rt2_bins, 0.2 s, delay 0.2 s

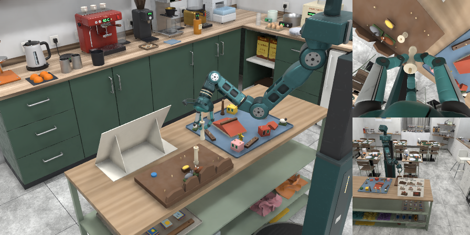R 436 304 229, -1 8 -100, 18 -98 -8, 14, tips 0 -15 152, 14 8 152, -13 7 152. Base. Camera -636 1324 1111, 68 -54 -49, -64 -77 -4

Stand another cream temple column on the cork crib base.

0 104 141 105 129 129 150 255 128 128 128 128 128 128 128 128 128 128 128 128
